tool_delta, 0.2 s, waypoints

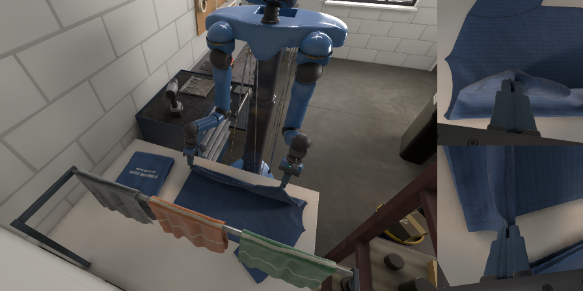R -183 990 774, -9 96 -25, -35 -27 -90, 2. L 291 878 551, -25 88 -41, -86 0 52, 3. Base. Camera 1902, -1 74 68, 100 2 0

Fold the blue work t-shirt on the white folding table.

R500499497495500500501 L493502485500507500499 B500500500
